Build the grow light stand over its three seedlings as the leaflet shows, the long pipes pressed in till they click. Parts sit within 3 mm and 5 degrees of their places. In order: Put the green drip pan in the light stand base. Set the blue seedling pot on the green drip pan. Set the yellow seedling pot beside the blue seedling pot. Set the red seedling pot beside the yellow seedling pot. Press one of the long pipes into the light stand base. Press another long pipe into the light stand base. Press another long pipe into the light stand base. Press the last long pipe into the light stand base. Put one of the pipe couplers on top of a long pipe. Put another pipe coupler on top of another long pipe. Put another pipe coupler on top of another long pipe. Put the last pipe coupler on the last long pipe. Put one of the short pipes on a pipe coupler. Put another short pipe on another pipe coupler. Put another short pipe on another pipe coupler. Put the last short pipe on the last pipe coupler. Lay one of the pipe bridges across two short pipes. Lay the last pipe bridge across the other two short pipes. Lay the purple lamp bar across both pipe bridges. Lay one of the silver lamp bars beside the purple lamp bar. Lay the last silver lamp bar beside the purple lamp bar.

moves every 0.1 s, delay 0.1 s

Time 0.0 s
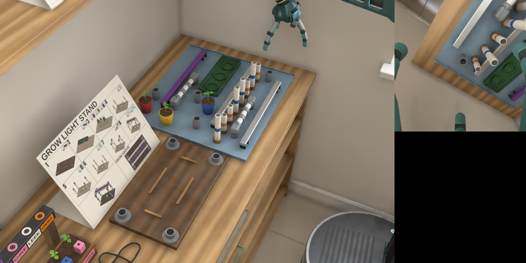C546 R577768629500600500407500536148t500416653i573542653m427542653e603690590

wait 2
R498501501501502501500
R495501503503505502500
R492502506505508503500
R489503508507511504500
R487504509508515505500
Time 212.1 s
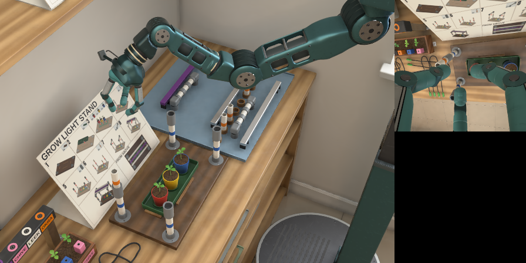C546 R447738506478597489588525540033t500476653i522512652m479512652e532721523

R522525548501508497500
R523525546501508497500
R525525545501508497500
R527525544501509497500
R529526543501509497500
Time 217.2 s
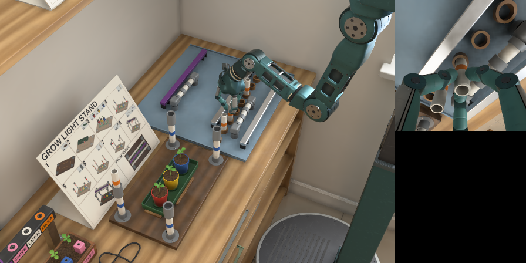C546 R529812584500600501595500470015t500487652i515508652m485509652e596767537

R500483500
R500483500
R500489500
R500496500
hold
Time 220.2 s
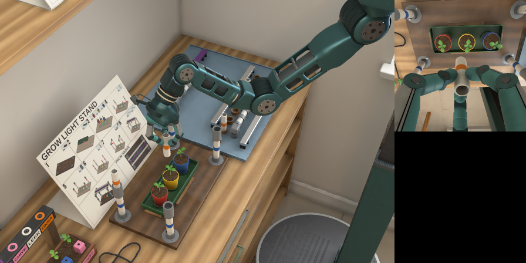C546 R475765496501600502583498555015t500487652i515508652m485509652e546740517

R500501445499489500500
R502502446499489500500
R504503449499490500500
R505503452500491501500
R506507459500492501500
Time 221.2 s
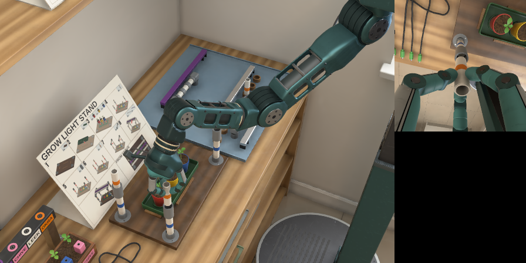C546 R477769456501600502565498576015t500487652i515508652m485509652e545731497

hold
hold
R500501500
R500503500t500513493i481490489m519489488
R500505500i481490489
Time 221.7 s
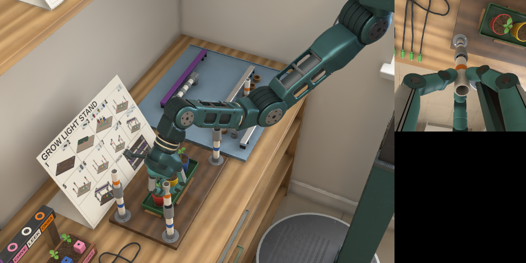C546 R477769457501600501566499575015t500487652i515508652m485509652e545731497

R501505500500500499500i481490489
R501505500i481490489
R500505500i481490489
R500506501i481490489
R500506501i481490489
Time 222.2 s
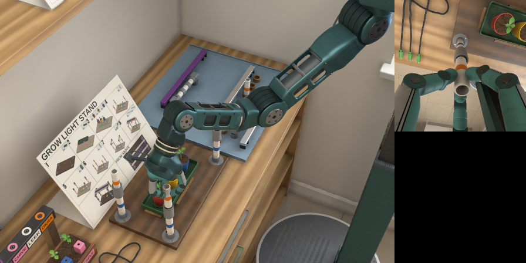C546 R477772457502600501566498576015t500487652i515508652m485508652e545732497

R500506501i481490489
R500505500i481490489
R500505500i481491489
R500505500i481491489
R500506500i481491489
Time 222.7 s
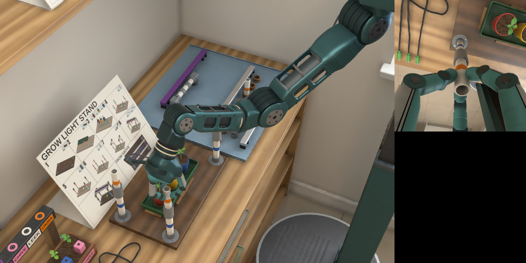C546 R477775457502600501566498576015t500487652i515508652m485508652e545732497

R500505500i481491489
R501505500i481491489
R501505500i481491489
R500504500i481491489
Ri481491489
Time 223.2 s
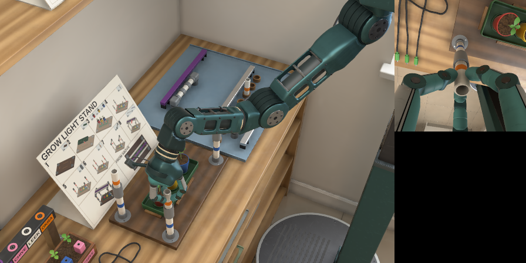C546 R477778457502600501566498575015t500487652i515508652m485508652e546733497

R500501500i481491489
Ri481491489
Ri481491489
Rt500507497i490495495m510495495
Rt500499500i499500500m501500500
Ri501500500m499500500
Rt500498500i501501500m499501500
Rt500498500i502501500m499501500
Rt500497500i502501500m498501500
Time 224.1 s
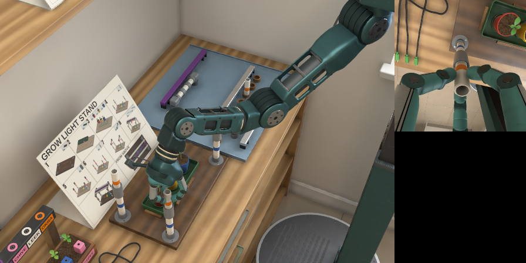C546 R477778457502600501566498575019t500485652i516509653m483510652e546733497

Rt500492500i506503500m493504500
Rt500492500i504503500m495503500
Rm497502500
hold
R500494500
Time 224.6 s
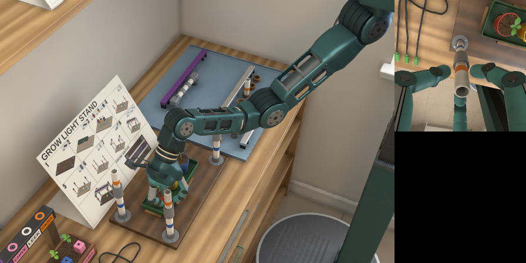C546 R477778457502600501566498575033t500476652i521512653m478513652e546733497

R500483500
R499474503500501500500
R499470510
R497474524500503500500
R496484541500506500500
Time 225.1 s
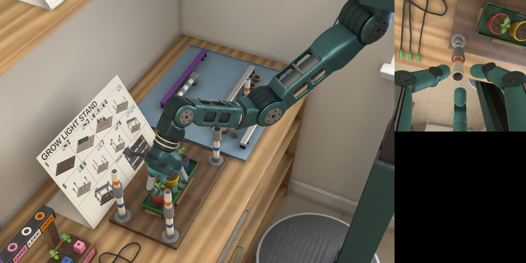C546 R477768459502600501566498575033t500475652i521512653m478513652e544732498

R496495554500509500500
R498501558500509499500
R500504558500509499500
R503506557500509500500
R506508556500509500500
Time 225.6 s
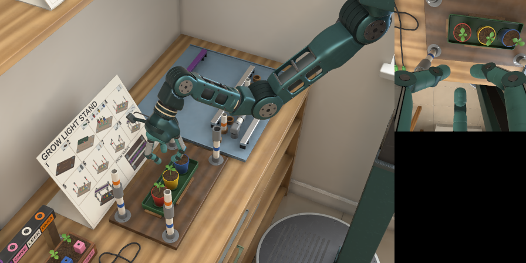C546 R476766487502600500577498564033t500475652i521512653m478513652e545738510

R508509556501509500500
R511510556501509500500
R513511555500509500500
R516512554500510500500
R519513553500510500500
